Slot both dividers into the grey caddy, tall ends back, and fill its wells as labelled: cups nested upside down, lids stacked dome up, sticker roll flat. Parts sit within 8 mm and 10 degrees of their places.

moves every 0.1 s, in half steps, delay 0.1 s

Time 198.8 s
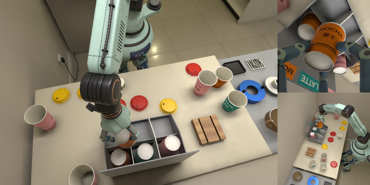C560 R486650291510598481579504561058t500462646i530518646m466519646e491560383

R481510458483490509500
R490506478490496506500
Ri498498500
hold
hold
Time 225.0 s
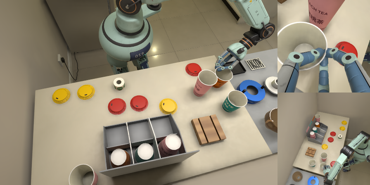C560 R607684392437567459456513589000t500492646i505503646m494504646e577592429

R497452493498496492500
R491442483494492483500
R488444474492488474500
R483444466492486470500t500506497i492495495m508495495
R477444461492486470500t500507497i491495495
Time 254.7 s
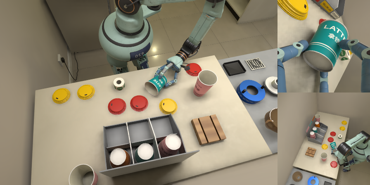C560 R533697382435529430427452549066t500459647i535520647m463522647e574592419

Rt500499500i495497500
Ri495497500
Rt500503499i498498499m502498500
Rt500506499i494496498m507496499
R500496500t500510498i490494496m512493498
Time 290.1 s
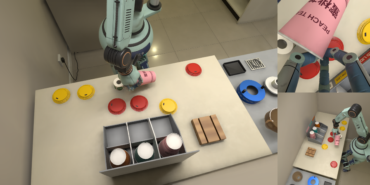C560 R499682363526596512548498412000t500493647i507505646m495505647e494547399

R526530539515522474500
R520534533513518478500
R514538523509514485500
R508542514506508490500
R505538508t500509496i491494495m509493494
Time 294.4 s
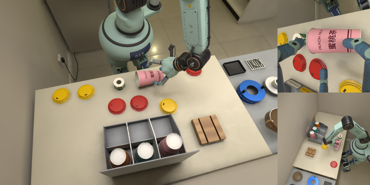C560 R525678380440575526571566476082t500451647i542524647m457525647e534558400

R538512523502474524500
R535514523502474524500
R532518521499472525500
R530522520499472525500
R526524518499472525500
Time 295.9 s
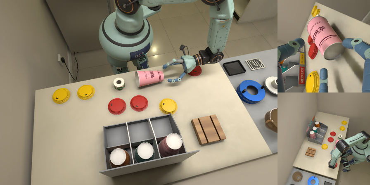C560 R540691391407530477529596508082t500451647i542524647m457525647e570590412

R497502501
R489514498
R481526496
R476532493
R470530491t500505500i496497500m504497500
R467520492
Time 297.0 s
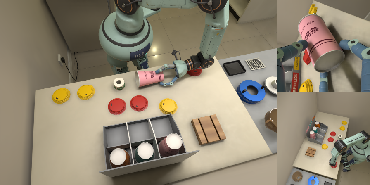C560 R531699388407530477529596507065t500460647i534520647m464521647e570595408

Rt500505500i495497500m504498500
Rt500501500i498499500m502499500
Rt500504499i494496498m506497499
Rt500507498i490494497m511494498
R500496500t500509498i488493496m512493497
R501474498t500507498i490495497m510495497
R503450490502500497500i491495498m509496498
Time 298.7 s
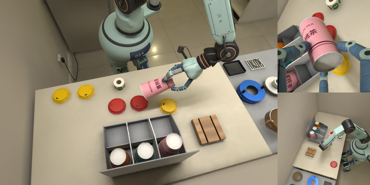C560 R537659353433573491566566536058t500464646i531519646m467519646e532554405

R504426416515492467500
R501428417515492467500
R499430420515492467500
R499430420513492466500
R495436422512490465500
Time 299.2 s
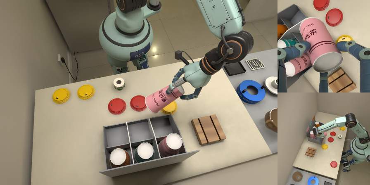C560 R538638329463593500581533549057t500463646i531518646m467519646e521551401

R494442424510490464500
R492448423510490464500
R491456425509490466500
R488470423507490465500
R487482425505490464500
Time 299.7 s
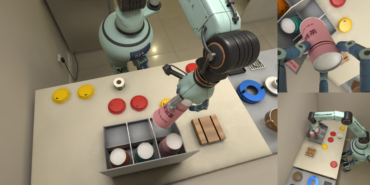C560 R536625310491599506581504558057t500463646i531518646m467519646e514559388

R486494426505488464500
R485504431503490467500
R486510445503492472500
R489510463501494479500
R494506483500498488500
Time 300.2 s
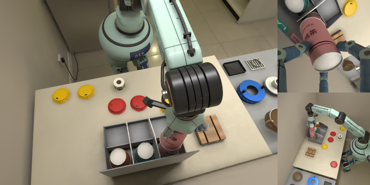C560 R533625293520597510573478565057t500463646i531518646m467519646e507576372

hold
R501502498500500500500i496496499m504496499
hold
hold
R500496504502508501500
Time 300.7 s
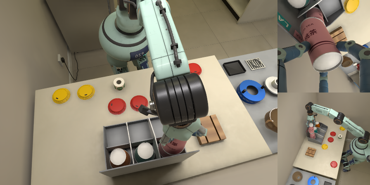C560 R533625292523597510572476566057t500463646i531518646m467518646e506578370

R500494507503518499500
R501492510504528500500
R500492512506534501500
R500492512503536502500
R501494510503536502500
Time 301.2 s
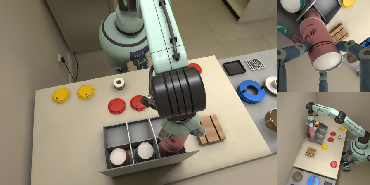C560 R533624294524597508585475547057t500463646i531517646m467518646e506571375

R502494508503536502500
R501498505502536501500
R502498504500536500500
R502498504500536500500
R502498504500538500500
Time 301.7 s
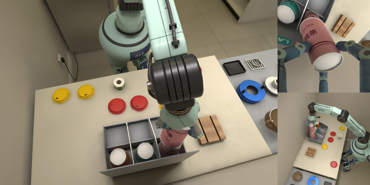C560 R533623295526597501596475515057t500463646i531517646m467518646e506563381

R502498501500536500500
R502500501500536500500
R503500502500536500500
R503500502500538500500
R502500501498538499500
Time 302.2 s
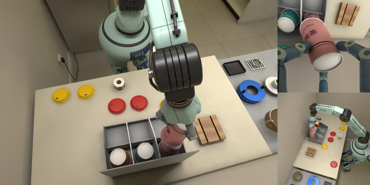C560 R534622295525597493595474481057t500463646i531517646m467518646e506558387

R502502501498536499500
R502502504498536499500
R502502504498536499500
R502500501498536499500
R502502501498536499500
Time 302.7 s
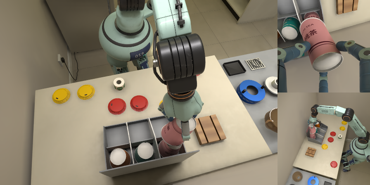C560 R535623296522596483582473451057t500463646i531517646m467518646e507553392

R501502503498536499500
R501502503497536498500
R501502503497536498500
R501504503497536498500
R502504501495538497500
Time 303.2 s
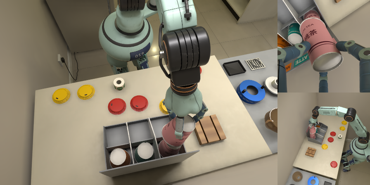C560 R535624296516595474560470426057t500463646i531517646m467518646e508550397

R501504498495536497500
R501504498495536497500
R500504496494536494500
R501504494494534494500
R500504496495526497500
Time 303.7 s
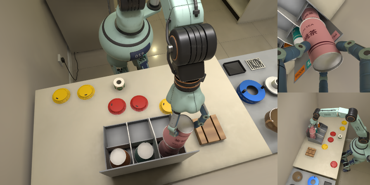C560 R535625295510593465530464412057t500463646i531517646m467518646e509548400

R502502497497518498500
R501502498498510499500
hold
hold
hold
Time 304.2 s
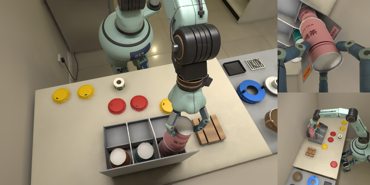C560 R535625294507592462520461410057t500463646i531517646m467518646e509548400

hold
R497510498492500498500
R495522497487498495500
R496540500490498494500
R500558500
R500580500t500505499i497497500m503496499
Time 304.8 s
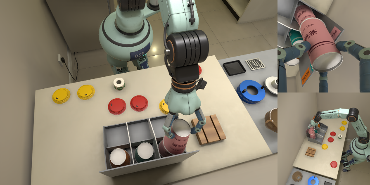C560 R534636294510589456519455413057t500463646i531517646m467518646e509548401

R500596500
R500598500
R501590503
R501570503
R500550500t500503499i497497499m504498499
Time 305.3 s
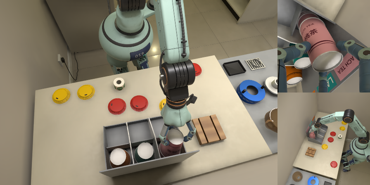C560 R534657294510589456519455413058t500464646i532517647m466517646e511554393

R500526500t500501500i498499500m502499500
Rt500498500i500501500m500499500
R500502500t500496501i502501500m498500500
Rt500494500i503502499m497502499
Rt500494500i506504499m496504500
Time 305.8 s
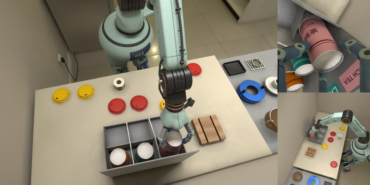C560 R534661294510589456519455413064t500460647i535519647m463519646e512556391

R500500500i504503499m498503500
Ri502502500
Rm501501500
hold
hold
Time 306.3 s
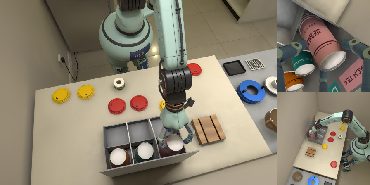C560 R534661294510589456519455413072t500456646i538522647m461522646e512556391

hold
R500478500
R500454500
R500438500
R500432500
R500440500
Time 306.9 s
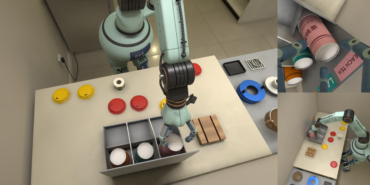C560 R534651294510589456519455413072t500456646i538522647m462522646e510551396

R500454500
R499474497
hold
R500500500
hold
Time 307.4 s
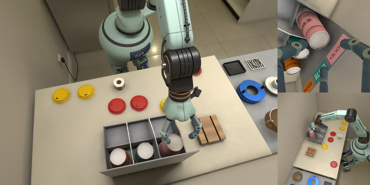C560 R534642294510589456519455413072t500456646i538522647m462522646e510550398

B499499500
B494497500
B484493500
B472487500
B461482500
B452478500
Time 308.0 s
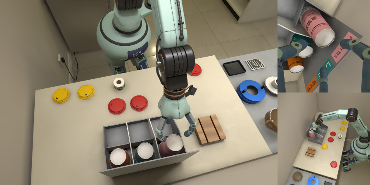C560 R527643298510589456519455413072t500456646i538522647m462522646e499550404

B447475500
B443473500
B442473500
B444474500
B447475500
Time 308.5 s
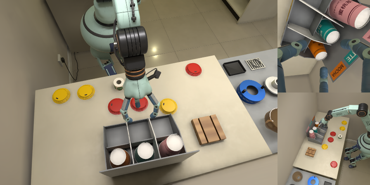C560 R497642314510589456519455413072t500456646i538522647m462522646e470550420

B454478500
B463483500
B473488500
B483492500
hold
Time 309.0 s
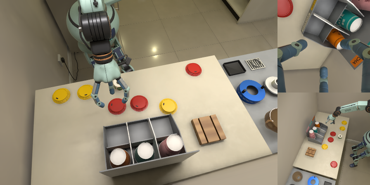C560 R477642326510589456519455413072t500456646i538522647m462522646e452550430

hold
hold
hold
hold
hold
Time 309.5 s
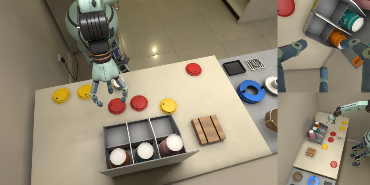C560 R477642325510589456519455413072t500456646i538522647m462522646e452550430

hold
R510518506506500501500t500497500i502502500m498501500
R520538517511498502500t500495500i504503500m496502500
R531556523514498504500
R538568530520498505500m498501500
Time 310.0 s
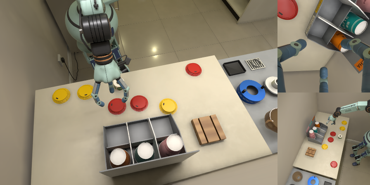C560 R479648328510592461520460411078t500453646i541523647m459523646e454552427

R542576532522498506500
R543578533522498506500
R544578536520498505500
R543578537520498505500
R542580539520498505500
